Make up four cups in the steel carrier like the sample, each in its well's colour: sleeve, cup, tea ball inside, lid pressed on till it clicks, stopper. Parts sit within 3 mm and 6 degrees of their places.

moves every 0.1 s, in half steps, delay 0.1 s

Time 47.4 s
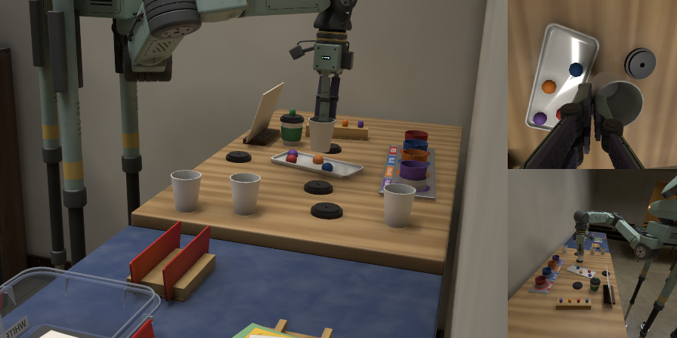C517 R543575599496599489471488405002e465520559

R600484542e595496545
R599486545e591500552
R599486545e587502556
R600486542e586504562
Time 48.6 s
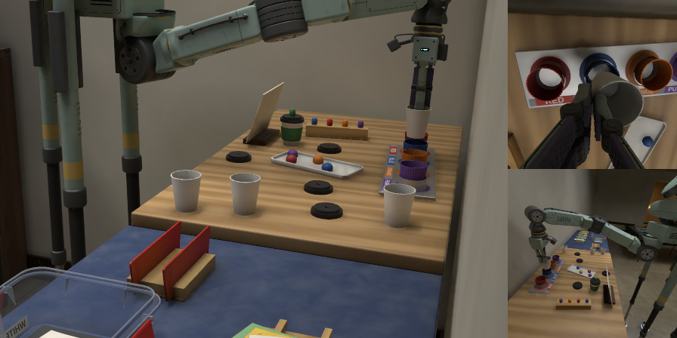C517 R596574624496599489471488405002e516525597

hold
hold
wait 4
R499520498
R502540499
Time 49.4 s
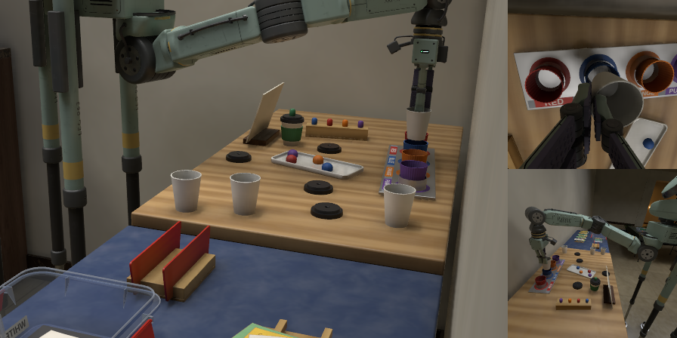C517 R596575624497599489471488405002e515526597

R502554499
R500556500e501520490
R499544498
R500530500
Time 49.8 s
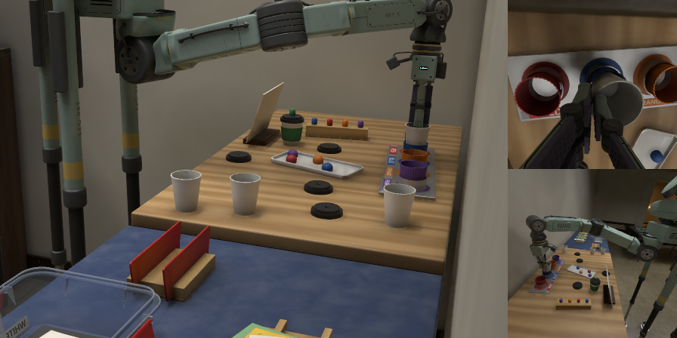C517 R597585624496599489471488405002e516531595

R500514500
hold
hold
R500500500500500500510
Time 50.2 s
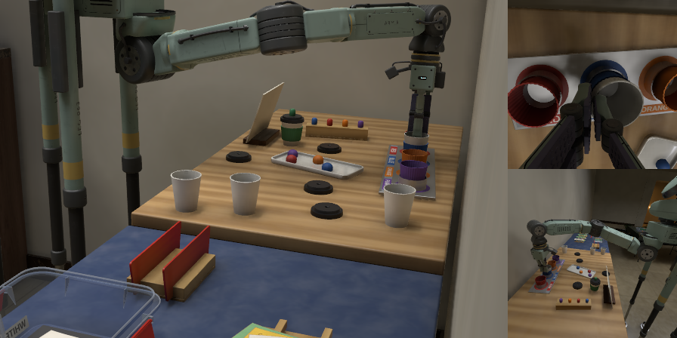C517 R597589624497599489471489405002e516532594

R500500500500500500509
hold
hold
R498490501
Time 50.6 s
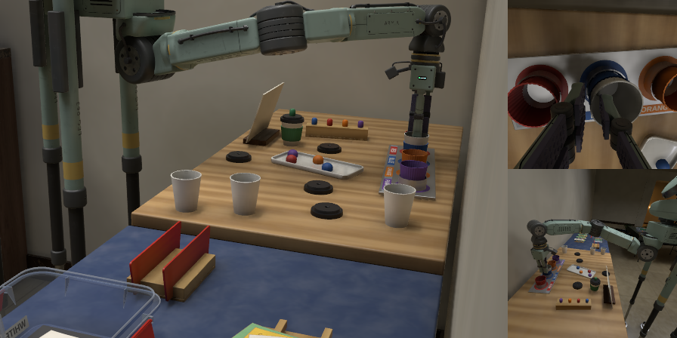C517 R596589624497599489471489405015e516532594

R497468499
R483458487
R461462467
R440474447e445472439
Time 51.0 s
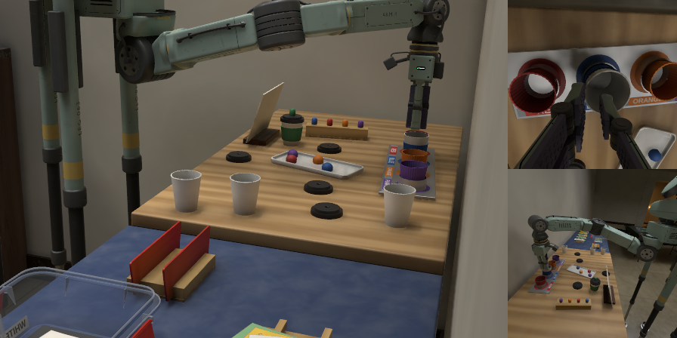C517 R594583622497599489471489405015e515530593

R426482438e430472429
R422490436e426480429
R419492433e422486431
R419496433e419490438
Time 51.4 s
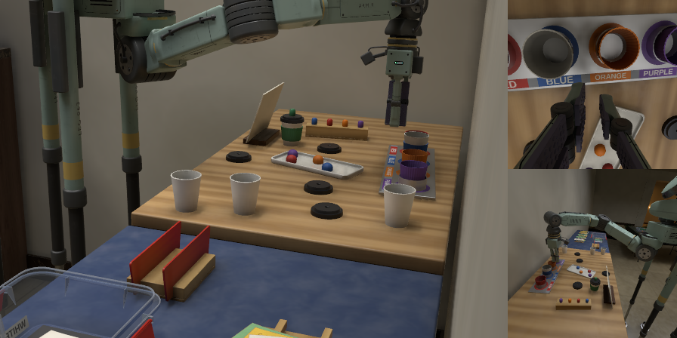C517 R578579608498599489471489405015e500524578

R420498432e418494445
R421498434e417496450
R421498434e415496456
R420500435e411496461
